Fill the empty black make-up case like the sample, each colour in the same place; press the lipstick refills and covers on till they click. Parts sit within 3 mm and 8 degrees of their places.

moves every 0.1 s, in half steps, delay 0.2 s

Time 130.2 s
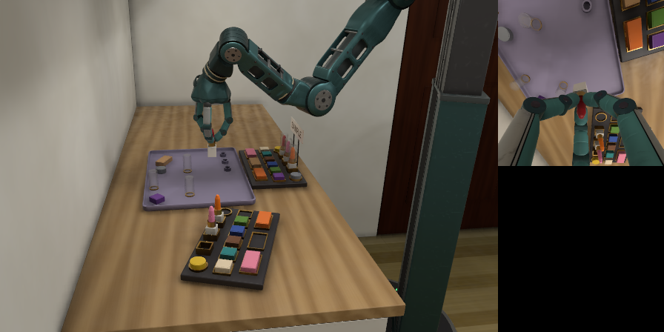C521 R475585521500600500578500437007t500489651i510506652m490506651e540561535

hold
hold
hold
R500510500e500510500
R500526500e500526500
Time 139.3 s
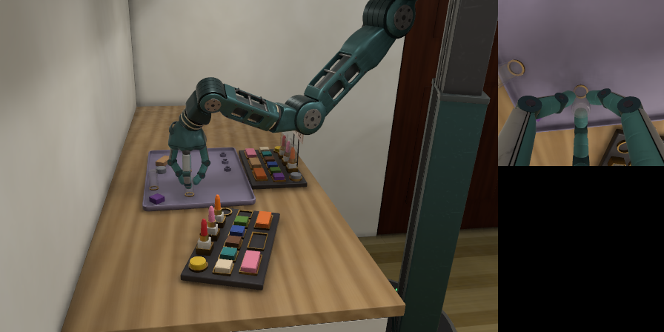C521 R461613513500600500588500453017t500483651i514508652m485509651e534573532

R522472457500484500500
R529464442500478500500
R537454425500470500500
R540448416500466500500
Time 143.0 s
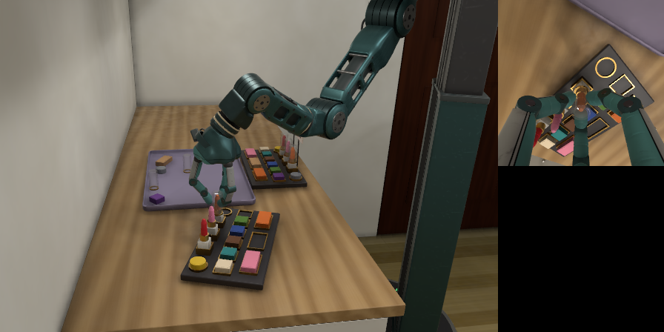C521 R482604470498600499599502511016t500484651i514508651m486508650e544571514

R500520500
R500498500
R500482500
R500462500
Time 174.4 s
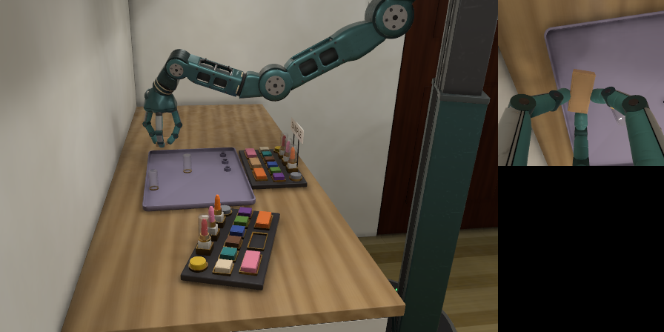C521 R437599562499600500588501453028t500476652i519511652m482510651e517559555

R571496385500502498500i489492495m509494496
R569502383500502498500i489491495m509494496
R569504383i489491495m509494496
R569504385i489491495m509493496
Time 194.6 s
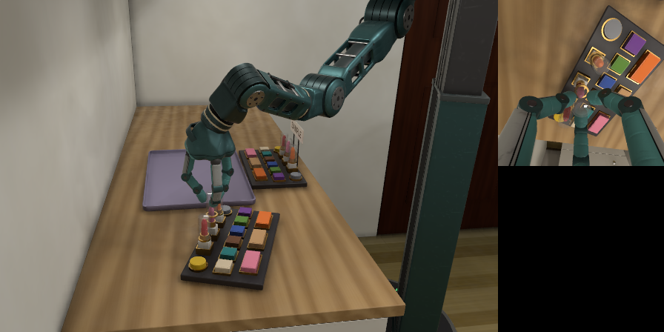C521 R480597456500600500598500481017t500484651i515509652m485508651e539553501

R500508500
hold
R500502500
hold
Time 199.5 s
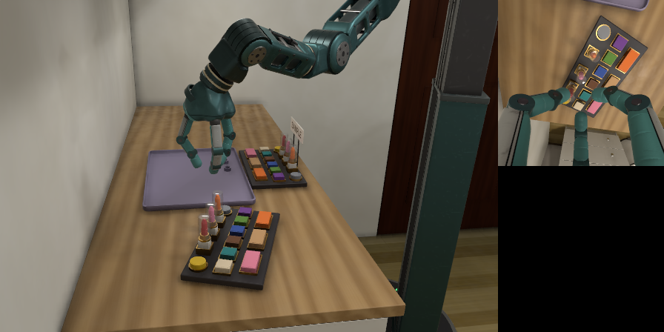C521 R480577456500600500598500481034t500474652i522513652m479512652e540529502

R517546560500504500500t500509497i489493495m512493495
R522558577500506500500t500496502i505503503m494503503
R526566588500508500500
R527568593500508500500
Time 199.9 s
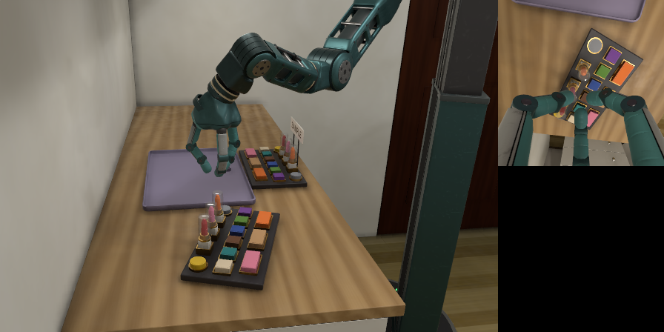C521 R483585467500600500598500478015t500482650i513508649m488507649e544540508

R527568593500508500500t500498501
R526568588502510500500
R525564582502510500500
R520554569500508500500
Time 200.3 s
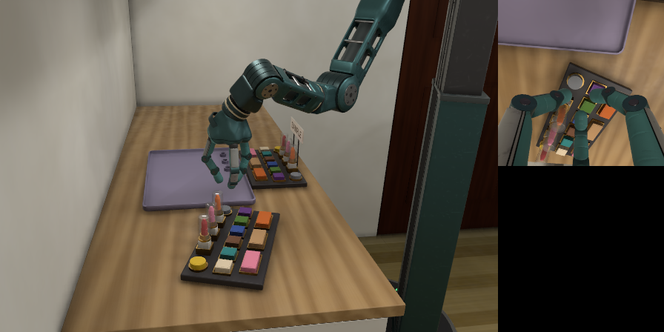C521 R489600486500600500596500472029t500477652i520511652m480511652e552556523

R516542554500506500500
R509526536500506500500
R506514520
R502506509
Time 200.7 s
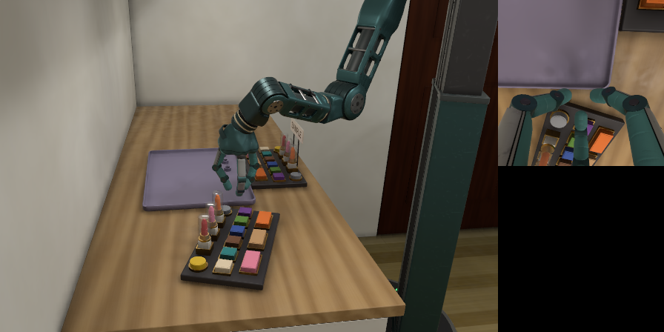C521 R493611500500600500594500466030t500477652i520511652m480511652e560564534

hold
hold
hold
R498518498
R499534496502502498500
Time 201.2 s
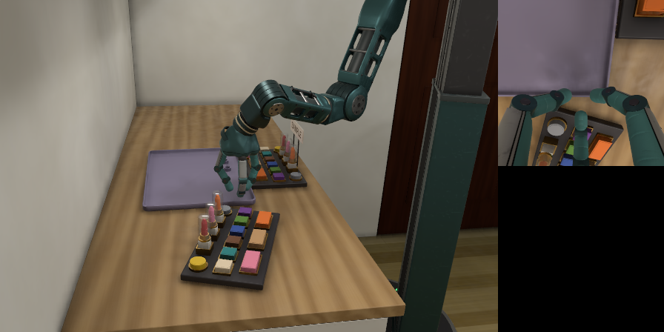C521 R493612502499600500594500465030t500477652i520511652m480511652e561565536

R498534498
R498524498500500500500t500503500i498499500m502499500
R500516500t500505500i497498500m504498500
R502510500t500505500i496498500
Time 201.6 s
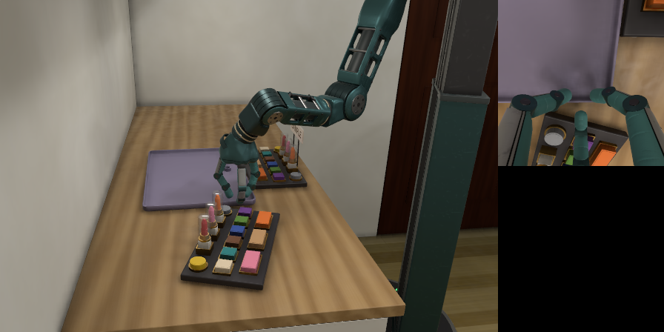C521 R493617501500600501593500465030t500477652i520511652m480511652e561564535

Rt500505500i496498500m504498500
R500500502t500505500i496498500m504498500
R495500507t500505500i496498500m504498500
R489500516t500505500i496498500m504498500
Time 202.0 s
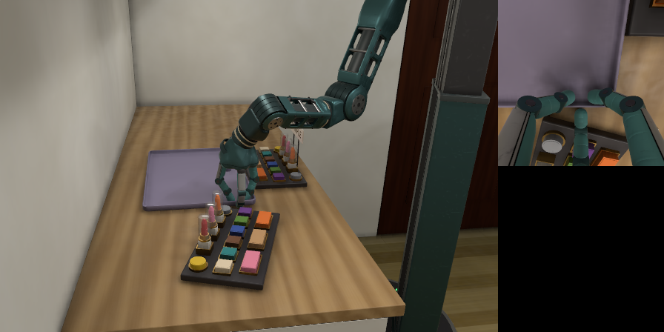C521 R493619501500600501594500465020t500482652i516509652m484509652e561565536

R483500527t500505500i496498500m501500500
R476500538t500505500i496498500
R469500547t500505500i496498500m500500499
R463500554t500505500i496498500
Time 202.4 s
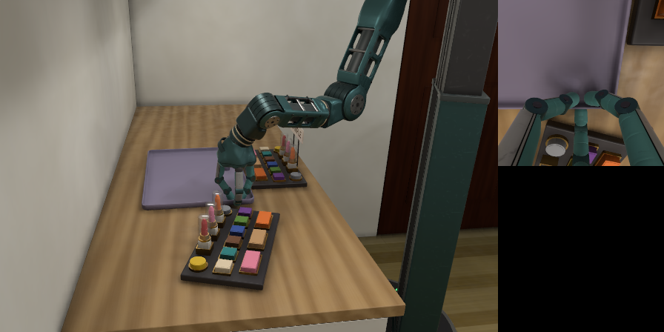C521 R491619504500600500594500465011t500489652i512507652m486508653e561565537

R463500558i496498500
R462500560i495497500
R463500558t500504498i495497497m506496497
R463502554t500511493i486492490m516491491
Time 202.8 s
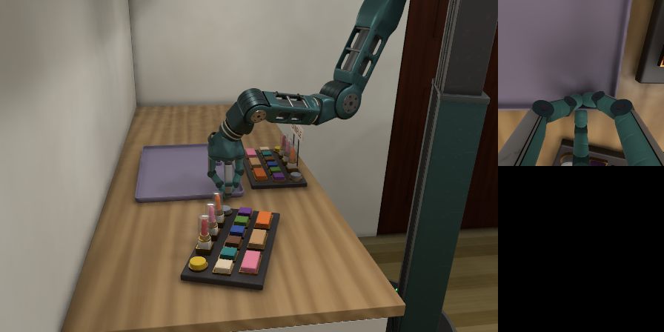C521 R484619515500600500594500465006t500494653i508505653m484509653e558565541

R469502545t500518488i479488483m524486485
R477500536t500517490i480488485m519489488
R485498526t500513493i484491489m514492492
R491498515t500510494i488493492m510494494
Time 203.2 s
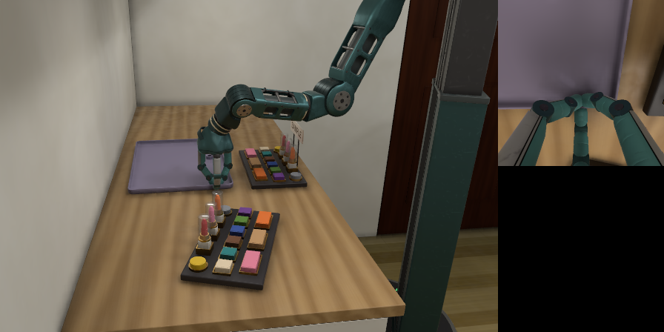C521 R477620526500600500594500465000t500495652i507504652m489507651e554564544

R495498507t500504498i496498497m504498498
Rt500500499i501500500m500500499
Rt500499500m499500500
Rt500498500i501500500m499501500
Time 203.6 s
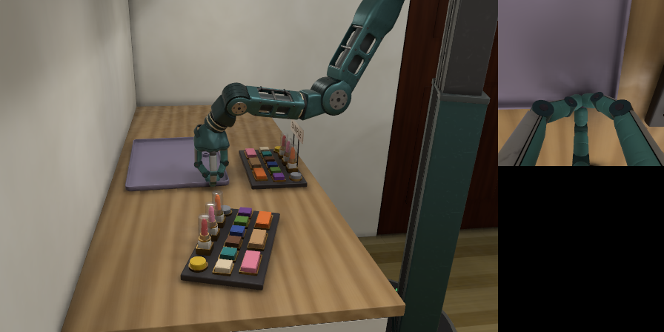C521 R474619530500600501594500465002t500495652i507504652m488507651e553563545

Rt500498500i501501500m499501500
Rt500493500i505503500m495503500
Rt500485500i510506500m490506501
Ri510506500
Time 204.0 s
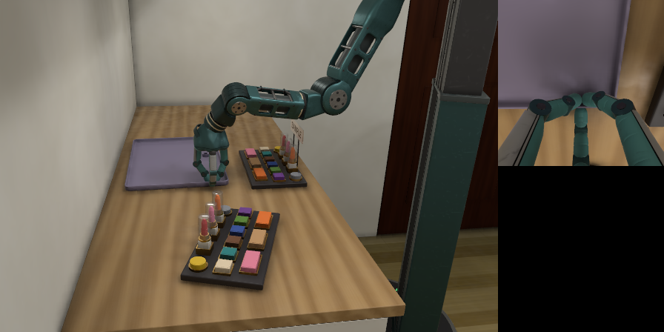C521 R474619530500600501594500465007t500491652i509505652m486508651e553563545

hold
Rm499501500
Rm502499500
Rm503498500
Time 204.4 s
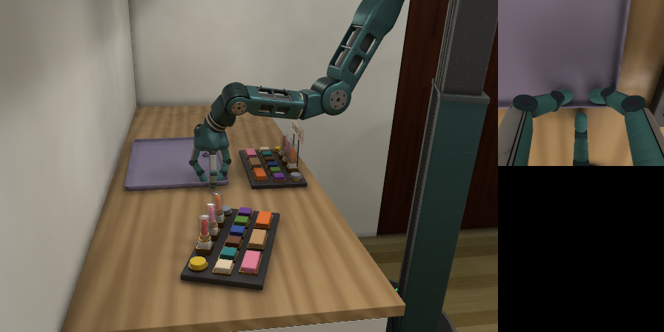C521 R474619530500600501594500465032t500477652i520511652m477513652e553563545

R500494500
R500486500
R500466500
R500452500
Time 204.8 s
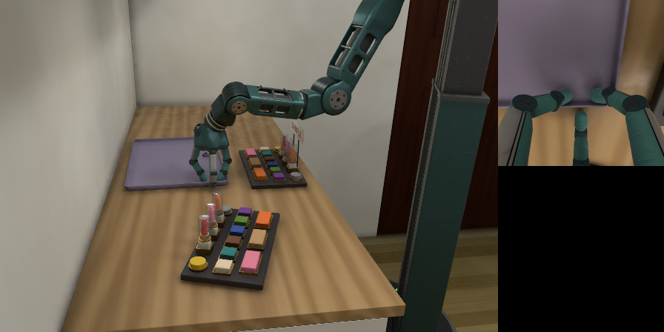C521 R474618530500600501594500465030t500477652i520512652m479512652e553563545

R500466500
R500488500
hold
hold
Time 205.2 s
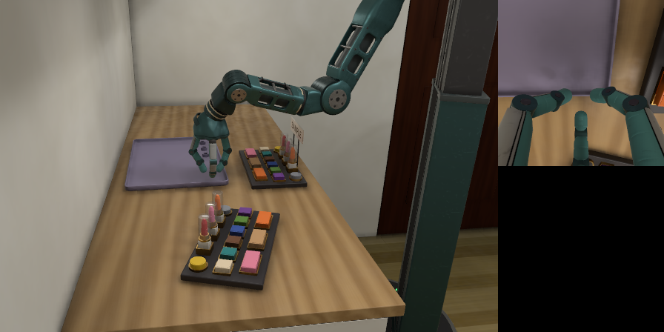C521 R474611530500600501594500465030t500477652i520512652m480512652e552563545

R503490486t500497500i503502500m498501500
R504476470500498500500t500491500i508504500m493504500
R507460452500496500500t500486500i512507500m488507500
R510450439500494500500t500484500i514508500m485509500
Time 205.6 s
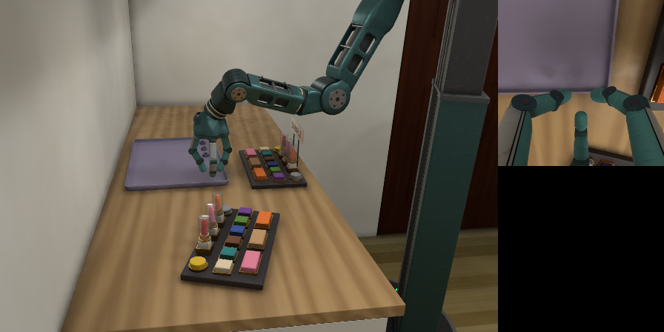C521 R474610528500600500594500465033t500475652i522512652m479512652e552563545

R511436421500494500500t500488500i511506500
R511426410500492500500t500494500
R512422405500492500500
R512422405500494498500
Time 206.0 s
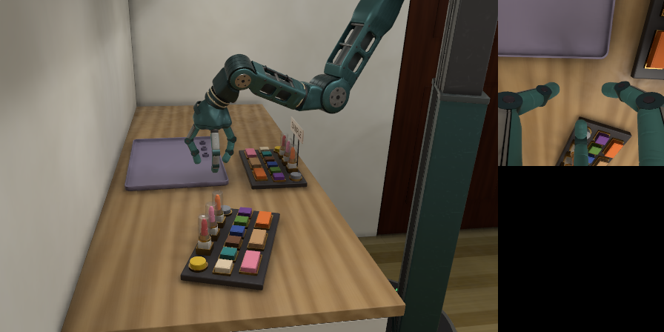C521 R477596512499600500595501470069t500457652i537521652m463521652e549559536

R514422405498494498500
R514422405498494500500
R513426409500496500500
R512430413500496500500
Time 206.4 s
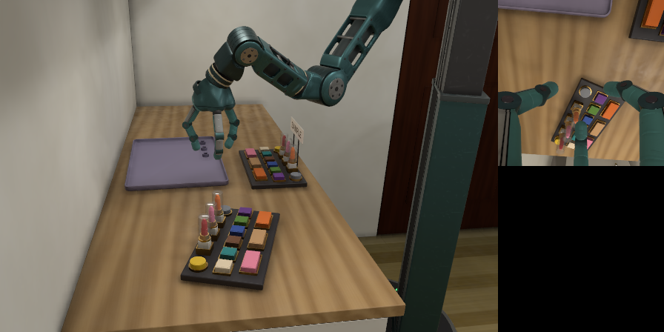C521 R479579491500600500597500474070t500457652i537522652m463522652e544550523

R510440427
R507454444500498500500
R505470464
R502482480
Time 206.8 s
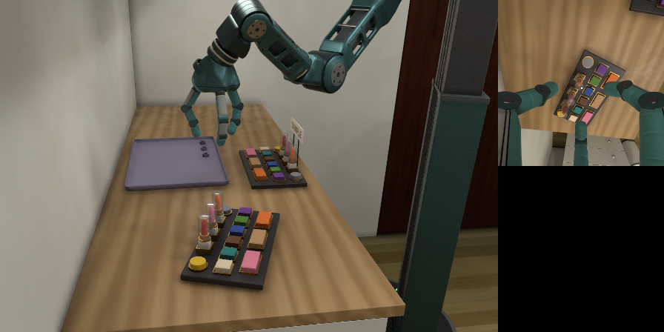C521 R481568476500600500597500476070t500457652i537522652m462522652e541542513

R501492492
hold
hold
hold
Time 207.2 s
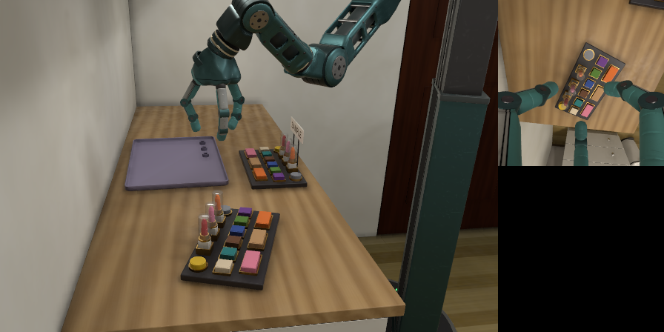C521 R482564472500600501597501477070t500457652i537522652m462522652e540537509

hold
hold
hold
hold
